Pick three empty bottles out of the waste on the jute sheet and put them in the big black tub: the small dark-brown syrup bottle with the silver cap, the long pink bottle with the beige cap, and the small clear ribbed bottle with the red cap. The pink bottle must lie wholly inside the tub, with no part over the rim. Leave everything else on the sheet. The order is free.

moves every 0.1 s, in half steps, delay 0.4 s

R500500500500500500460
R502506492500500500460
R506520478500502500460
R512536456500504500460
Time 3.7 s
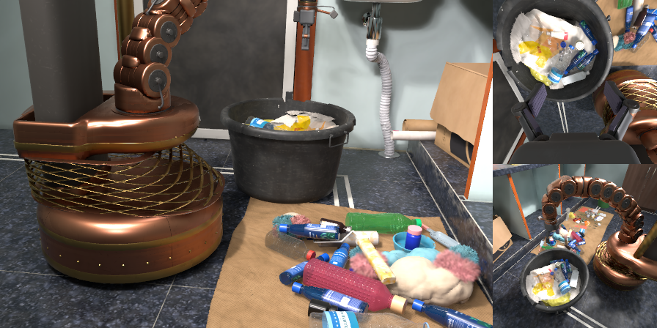C521 R555559694500600500488500401096e509483659

R517552440500504500460
R519562428500504500462
R522570424500506500500
R522570421500506500500
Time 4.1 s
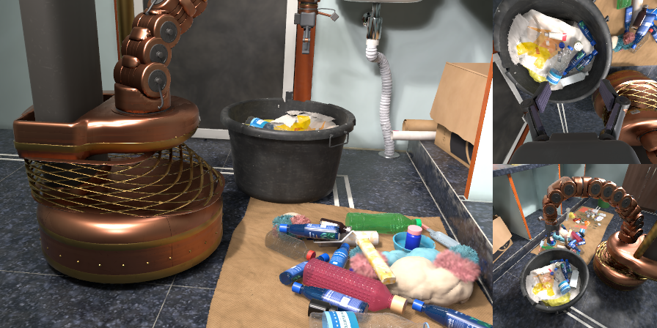C521 R556562691500600500487500401079e509483658

R522572421500506500500
R522570421501506497500
R520572420500506500500
R522570421
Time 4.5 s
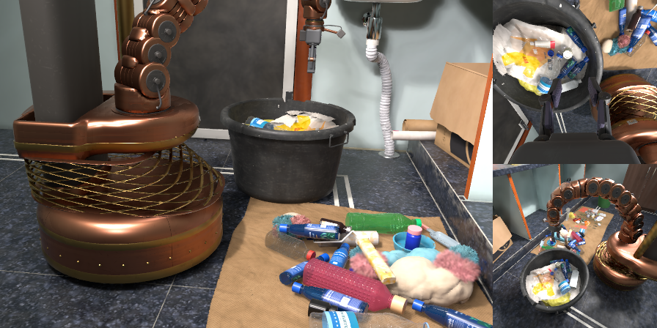C521 R560575676500600500483500401043e514486649

R522572421500504500500
R521570422499506498500
R521568422499506498500
R525568422499506498500
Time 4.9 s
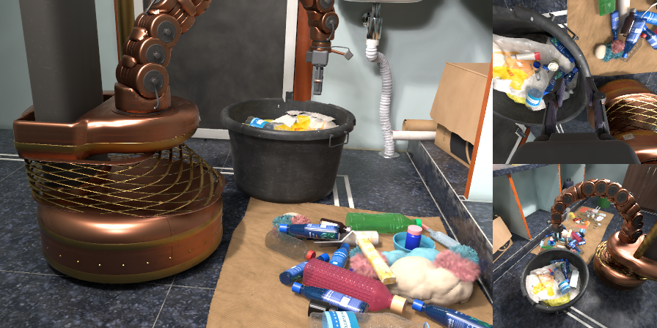C521 R564590659499600500480500402037e520492638

R524570420500506500500
R521572419500506500500
R521572422499506498500
R521570422499506498500
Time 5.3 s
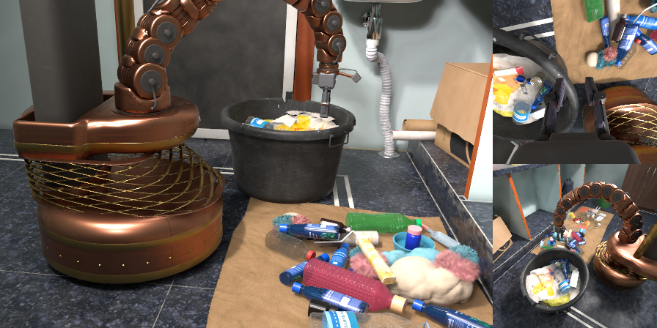C521 R569605643500600500476500403037e527501627

R522570421499506498500
R522572421499506498500
R523570423499506498500
R524568420501506497500
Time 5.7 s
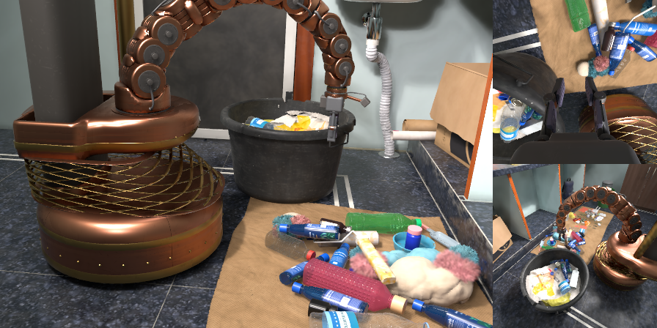C521 R574620626499600500472500404037e534512617

R522572421499504498500
R522570424499504498500e514574467
R522568424499506498500
R519560435
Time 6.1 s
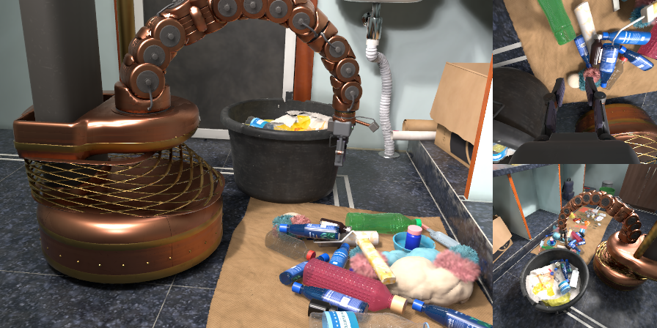C521 R578635610499600500467500405037e540524607

R516548447499504498500
R510528469
R505512488
R503502498
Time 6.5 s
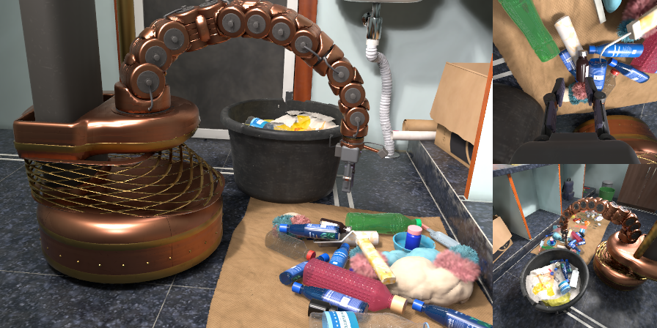C521 R582648596499600501465500406037e543540599

hold
hold
R501520502
R501544502
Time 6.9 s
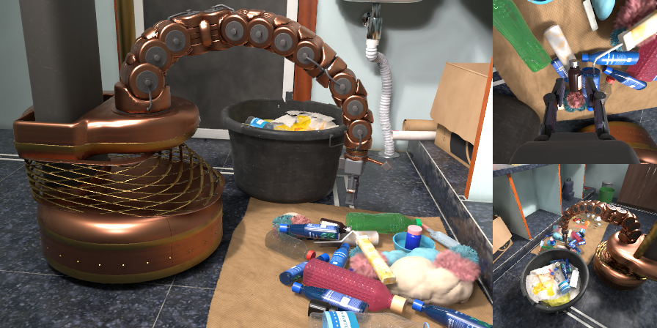C521 R584655588500600500463500407037e545547595

R500568500
R500576500
R496572500
R497558502
R498550501
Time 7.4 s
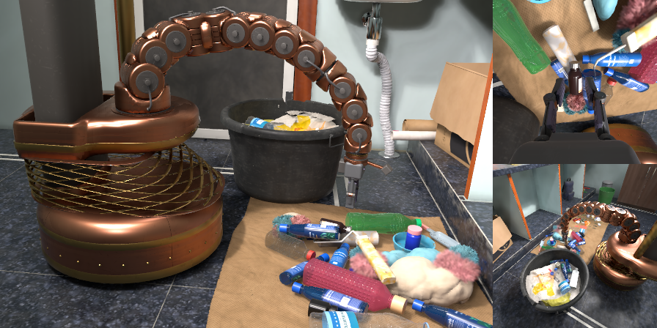C521 R584660588500600500463500407037e546551596

R500546500
R500538500
R497534499
R498520501
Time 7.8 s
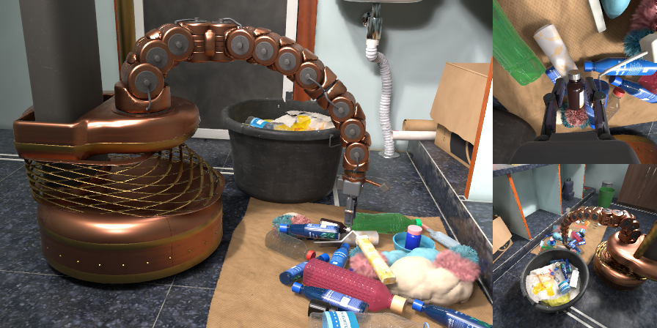C521 R584674588500600500463500407037e548564597

hold
hold
R500500500500500500483
hold
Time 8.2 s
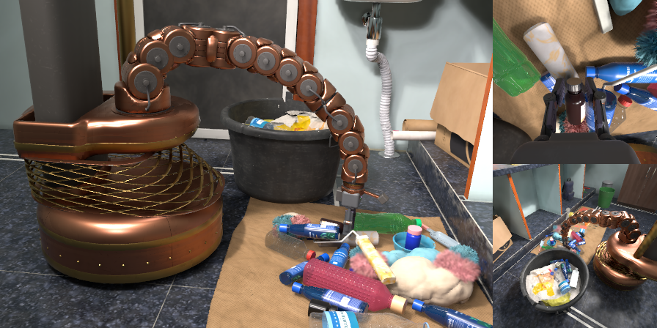C521 R584682588500600500463500407037e548572598

hold
hold
hold
hold
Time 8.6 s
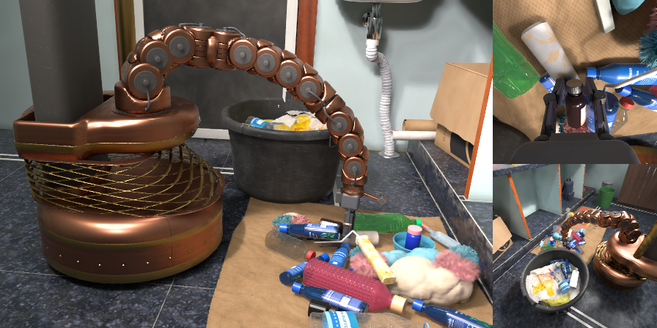C521 R584683588500600500463500407037e548573598

hold
hold
R500498500
R501490502
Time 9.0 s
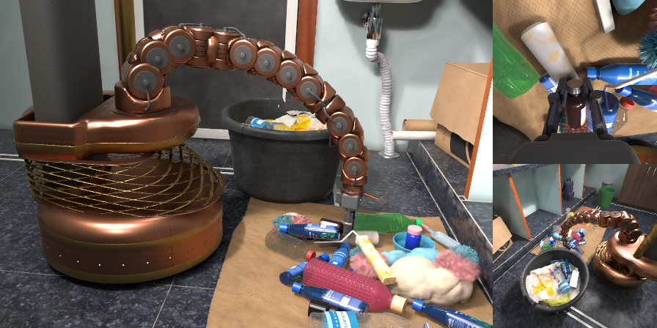C521 R584683588500600500463500407026e548573598

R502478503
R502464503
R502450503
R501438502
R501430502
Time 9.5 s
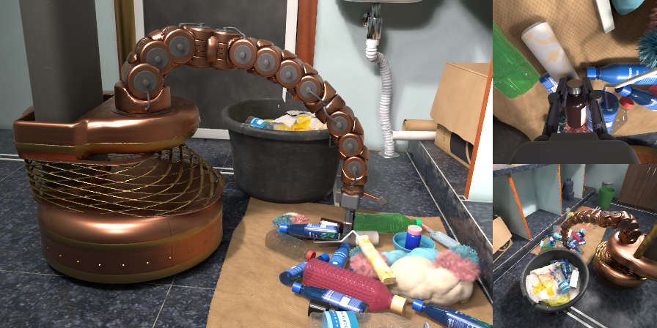C521 R584683588500600500463500407026e548573598

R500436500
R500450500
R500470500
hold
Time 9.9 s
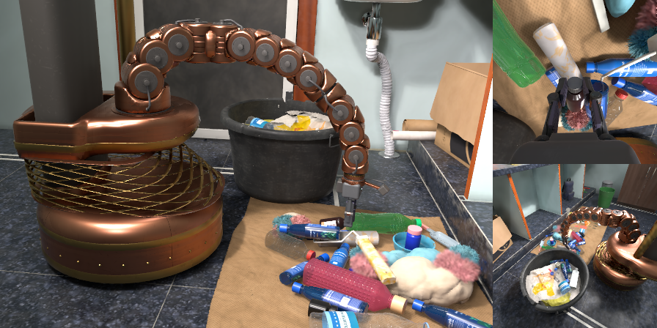C521 R585673589501600500463500407027e547563597

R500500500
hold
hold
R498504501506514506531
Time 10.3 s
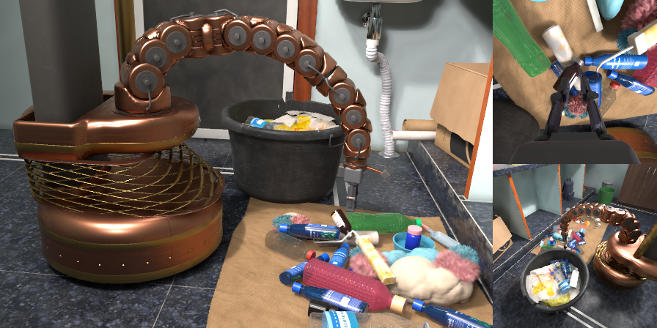C521 R585662589500600500463500407020e546553596

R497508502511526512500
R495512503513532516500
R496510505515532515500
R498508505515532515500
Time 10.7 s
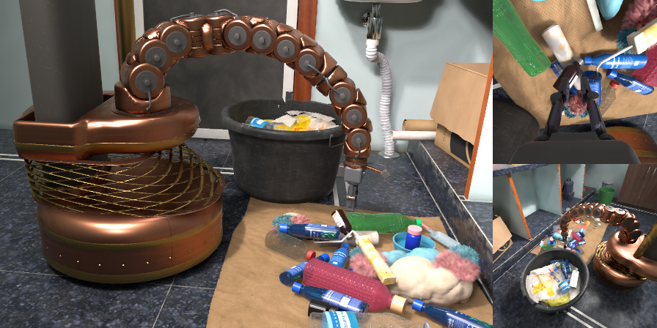C521 R585662589500600500463500407020e547553597

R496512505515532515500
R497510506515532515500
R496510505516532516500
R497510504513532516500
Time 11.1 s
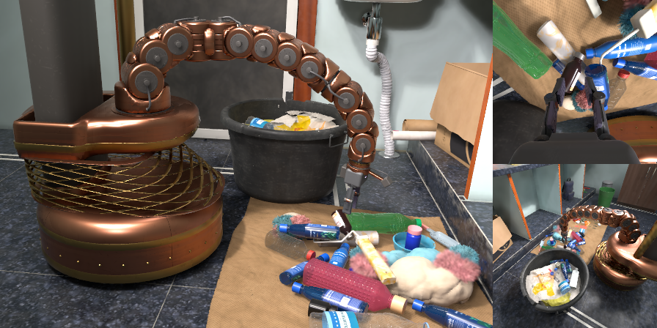C521 R584664590491599510444503417039e548559594

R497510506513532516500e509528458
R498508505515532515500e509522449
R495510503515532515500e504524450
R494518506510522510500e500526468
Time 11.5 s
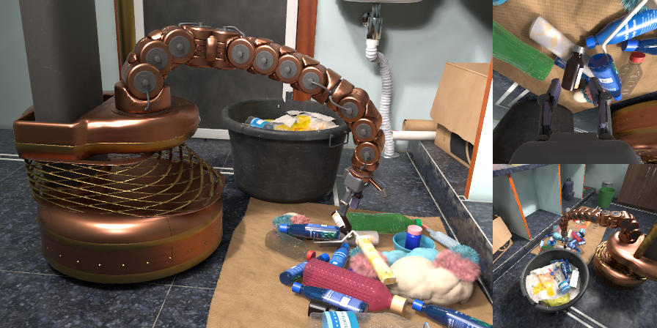C521 R583666591485597521428504430051e549567589

R493526508506512506500e502522478
R492534514e501520490
R491538517502502499500
R492538518
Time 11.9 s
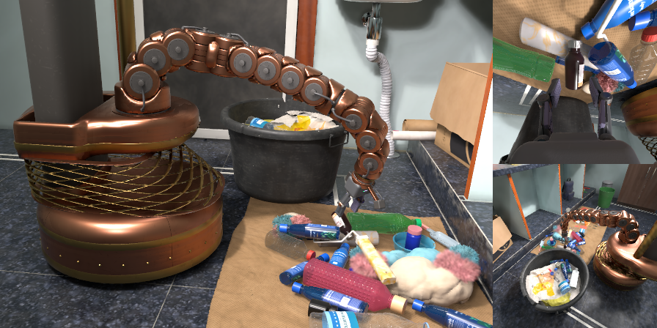C521 R583668592481591536413501452051e551572581

R493532513
R498518508
R497508504
hold
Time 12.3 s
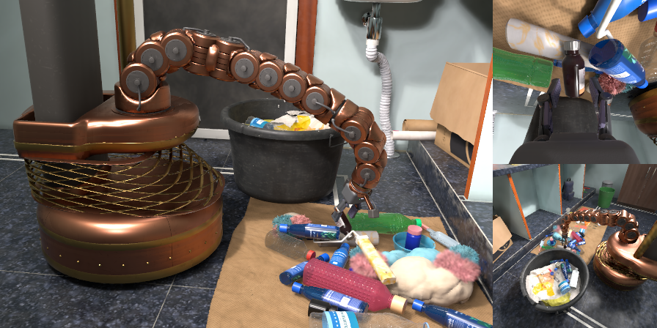C521 R581675595480590539410499456051e551577579

hold
hold
R502500499500500500483
hold
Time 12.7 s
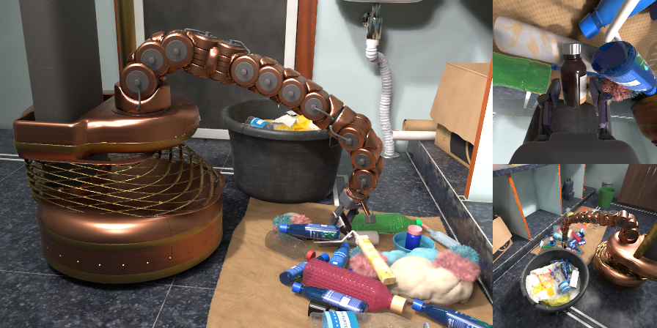C521 R580679597481590540410500457051e550581580

R500500500
hold
hold
hold
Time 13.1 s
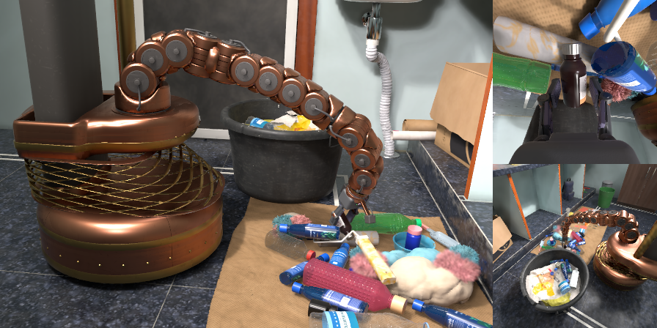C521 R580679597481590540410500457049e550581580

hold
hold
hold
hold
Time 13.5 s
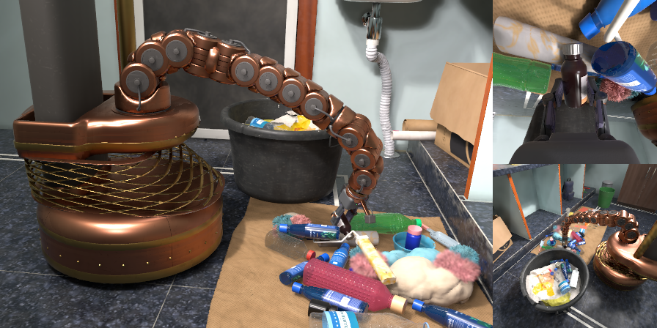C521 R580679597481590540410500457040e550581580

R500494500
R500484500
R500468500
R502452499
R503438501
R498430501
R500428500
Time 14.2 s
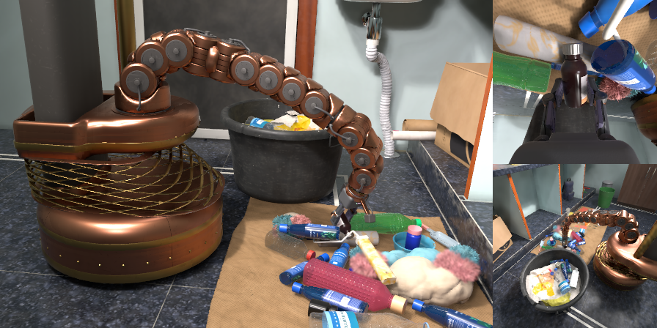C521 R580678597481590540410500457040e550579580

R500436500
R499458498
R502478499
hold
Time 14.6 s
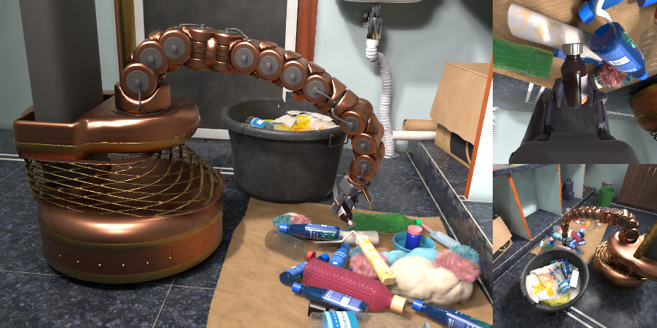C521 R580666597482590540410501457040e551566579

hold
hold
R495478516497498499500
R491456533495496496500
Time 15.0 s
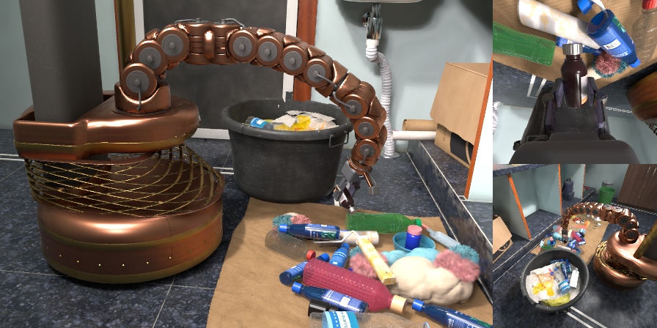C521 R580657597481590540410500457040e551557579

R487432551493494495500
R485422559493492495500
R480416566493490495500
R482414567493492495500
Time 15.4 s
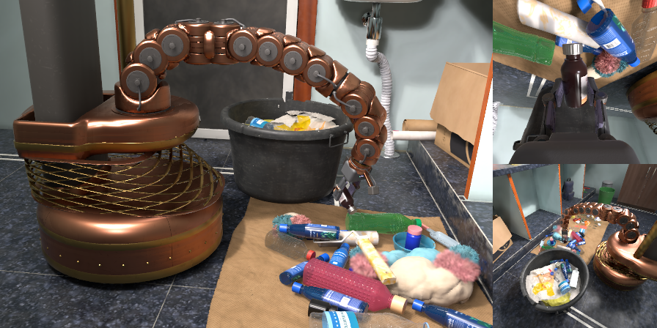C521 R580655598481590539410500456040e551556580

R482414567493492495500
R482416570493492495500
R481420572493492495500
R479424578493492495500
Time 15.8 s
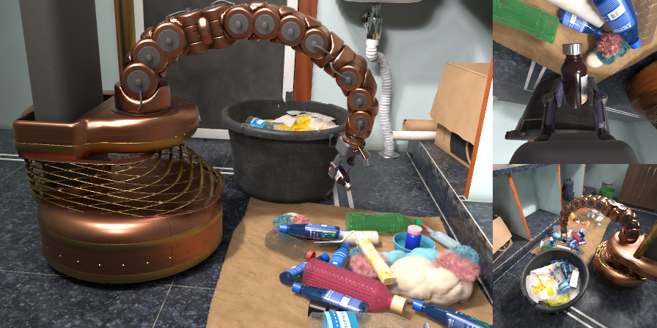C521 R576640610483593533413502452040e548536589

R476434584493490495500
R476440589493490495500
R476450593493492495500
R474458597494492494500
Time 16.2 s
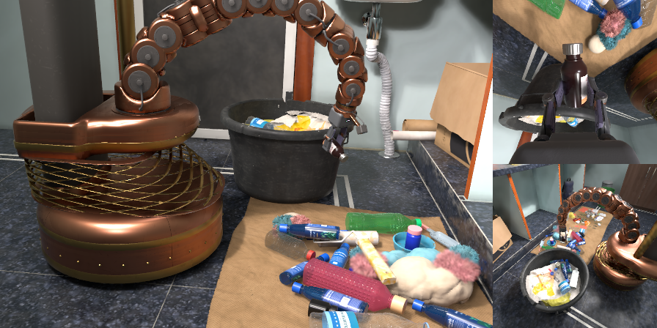C521 R573622624486595527415503447040e542518602

R471464601494492494500
R470474602493492495500
R469486604493492495500
R472492605493492492500
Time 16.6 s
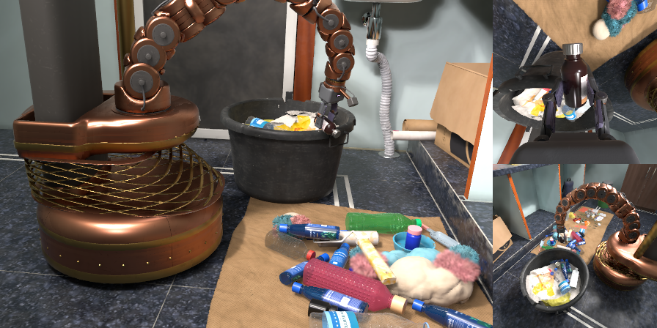C521 R568611640488597521419503442040e534506619

R472496605493492492500
R472500605494492494500
R472504605494492494500
R472510605493492492500
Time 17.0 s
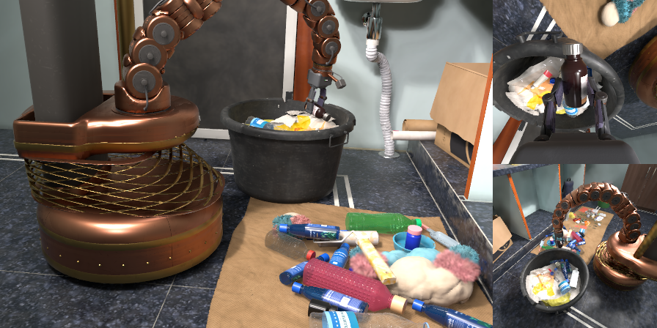C521 R562604664492599514423503436039e526502638

R472514605493492492500
R472522602494492494500
R472536598494492494500
R475546594493492492500
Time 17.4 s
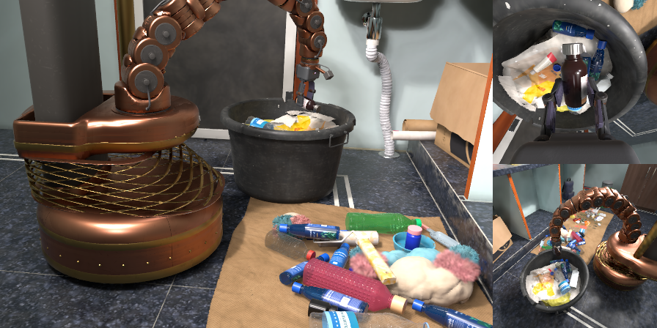C521 R556604683496600509426503432039e518504656

R478558588493492492500
R481570577494492494500
R482582567494492494500
R485586556493492492500
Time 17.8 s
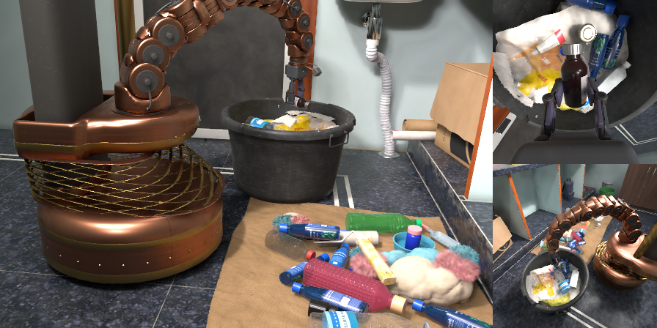C521 R550609707501600502431502427039e513514672

R490582544496494493500
R493574533497496495500
R496570521
R499566514499498498500
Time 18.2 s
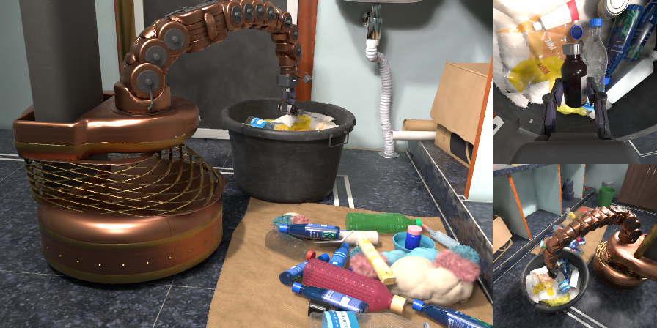C521 R545623724505600496436500423039e512532683

R502558503
R503546498
R502524499
R500508500
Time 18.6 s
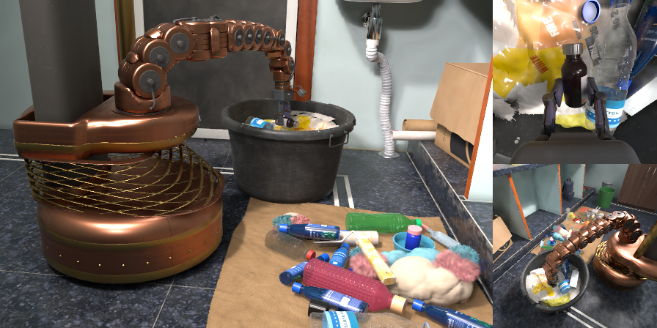C521 R543639733508599493438500421039e510551690

hold
hold
hold
R502500499500500500510
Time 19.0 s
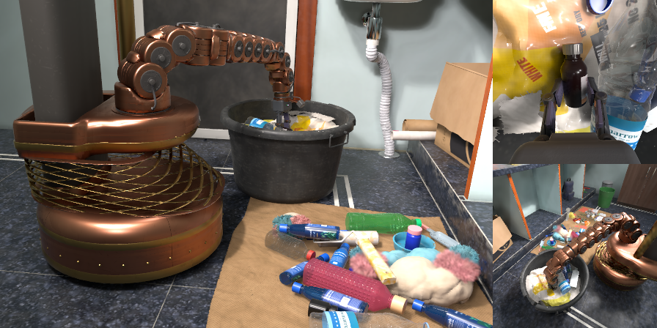C521 R543648733508599493439500421039e510560691

R500500500500500500508
R500498500
hold
R500490500
R498472501
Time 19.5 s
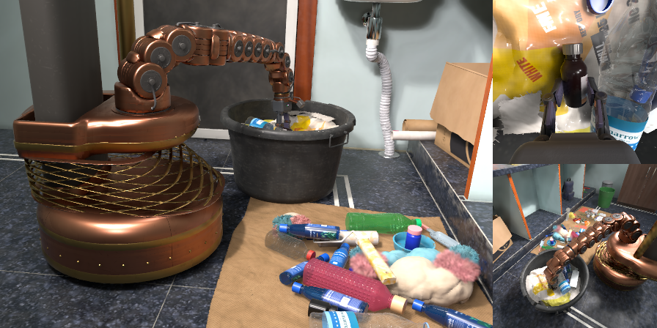C521 R543648733508599493439500421040e510560691

R497446499
R496422489
R500414470498498501500
R507416450499496503500
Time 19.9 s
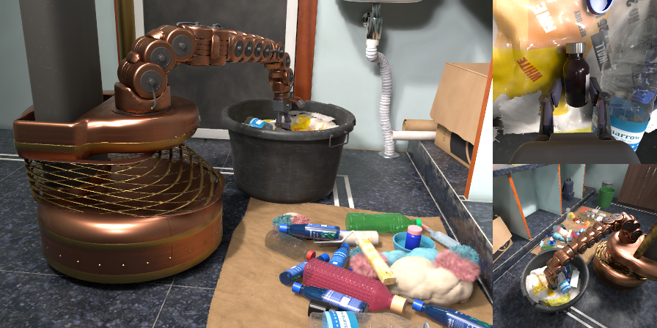C521 R543648733508599493439500421048e510559691

R509428433497494504500
R513430420497494504500
R513434413497492504515
R515440404498492505500
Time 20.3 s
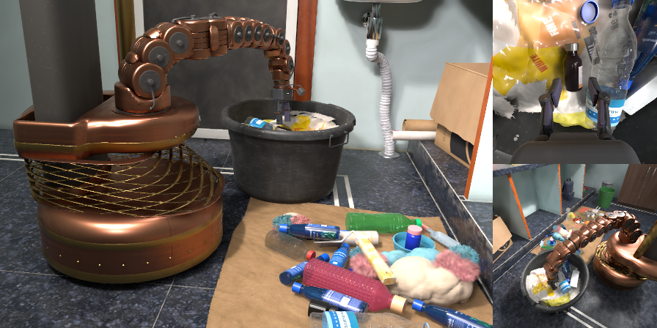C521 R542633731509599493439500421048e509544689

R515448400497492506500
R515456395496492505500
R516466393497492504500
R516478388497492504500
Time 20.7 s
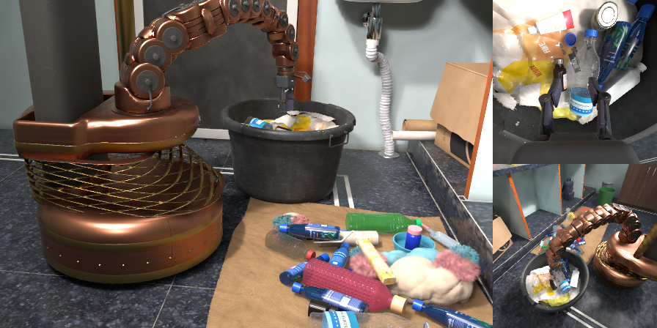C521 R544619715508599493443499418048e508524680

R517488387496492505500
R518494389496492505500
R516502386496492505500
R516506386497492504500
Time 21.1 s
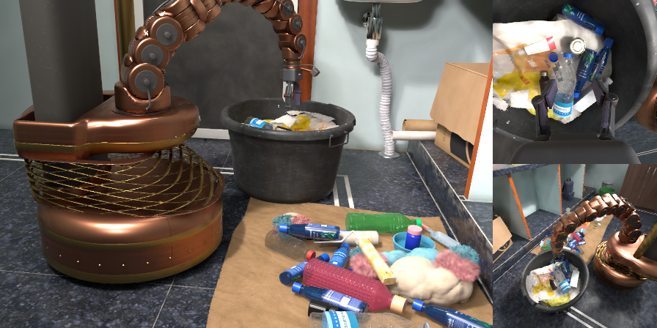C521 R547610697506600493447497415063e507509670

R519508386497492502500
R517514387496492505500
R517522387496492505500
R518530392497492502500
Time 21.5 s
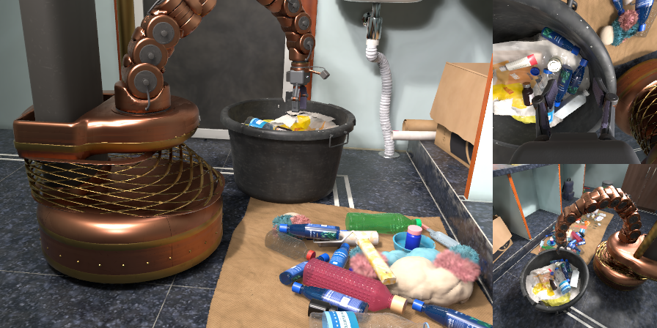C521 R551608674503600492452494412063e511503658

R517536390497492502500
R515542391497492504500
R517546395497492504500
R517552399497492502500
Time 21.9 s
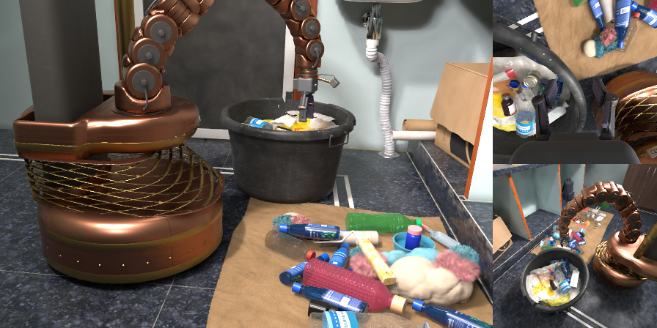C521 R555610647501600490458492410063e517501643

R516556402497490502500
R515562404497490502500
R516566406498492501500
R515570407499492503500
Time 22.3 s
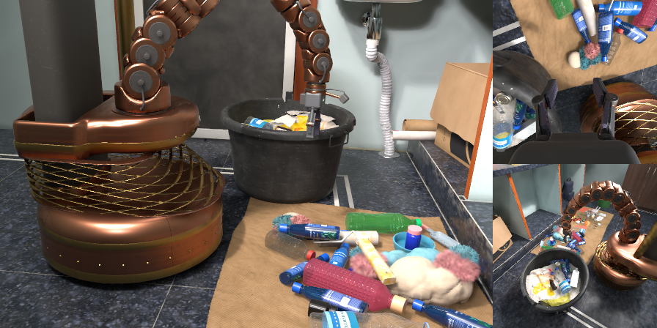C521 R558618625499599489463490408063e525506628

R514568410499492503500
R512574415497494502500
R509576426497494499500
R507570450
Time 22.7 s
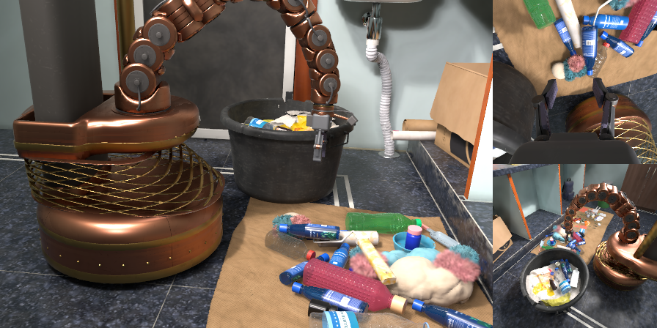C521 R560629608498599488469488406063e533516614

R503560473
R501534490
R501512497
R500502500500500500500
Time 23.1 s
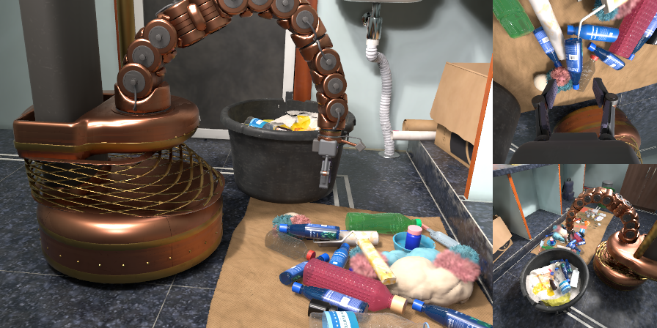C521 R563645588496599487474486404063e540529599

hold
hold
R500514500
R500534500
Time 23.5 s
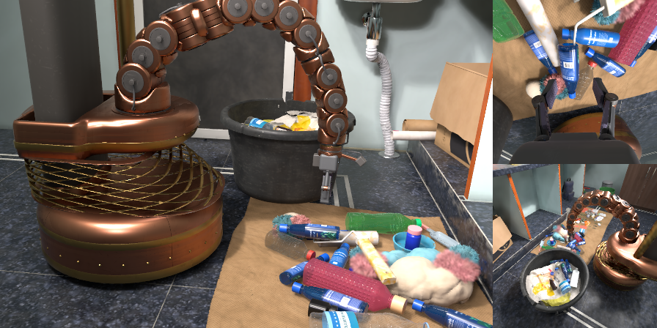C521 R564653584497599487474486404063e541535596

R500560500
R500576500500498500500
R500576500
R498566501
R503552501
